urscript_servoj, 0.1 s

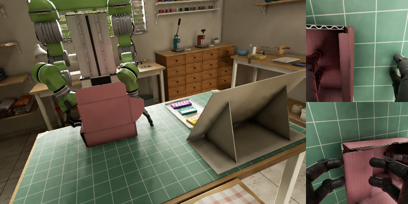R joints -6 -19 65 69 146 145 47, 460 -63 77, 0 38 -93, -2 93 38, 40, tips 19 -29 131, 18 28 131, -18 28 131, -18 -28 131. L joints -6 -13 59 62 129 137 46, 487 150 14, 1 -1 -100, -2 100 -1, 126, tips 18 74 146, 18 -74 147, -18 -74 147, -18 74 146. Torso joints 735. Base. Camera 1206 88 453, -89 19 -41, 25 96 -9
servoj([-0.1051, -0.3249, 1.1307, 1.2091, 2.5435, 2.5352, 0.8133]) # right
rq_move(173) # right
set_thumb([0.019, -0.029, 0.131]) # right
set_index([0.018, 0.028, 0.131]) # right
set_middle([-0.018, 0.028, 0.131]) # right
set_ring([-0.018, -0.028, 0.131]) # right
servoj([-0.1103, -0.2332, 1.0303, 1.0841, 2.2514, 2.3865, 0.8070]) # left
rq_move(0) # left
set_thumb([0.018, 0.074, 0.146]) # left
set_index([0.018, -0.074, 0.147]) # left
set_middle([-0.018, -0.074, 0.147]) # left
set_ring([-0.018, 0.074, 0.146]) # left
set_torso([0.735])
set_base([0.000, 0.000, 0.0000])

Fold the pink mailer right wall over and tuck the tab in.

servoj([-0.1315, -0.3090, 1.1175, 1.2133, 2.5489, 2.5295, 0.8459]) # right
rq_move(175) # right
set_thumb([0.019, -0.028, 0.131]) # right
servoj([-0.1497, -0.2289, 0.9994, 1.0722, 2.2029, 2.3490, 0.8548]) # left
rq_move(17) # left
set_thumb([0.018, 0.074, 0.147]) # left
set_index([0.018, -0.054, 0.153]) # left
set_middle([-0.018, -0.071, 0.148]) # left
set_ring([-0.018, 0.075, 0.146]) # left
set_torso([0.734])
set_base([0.000, 0.000, 0.0004])
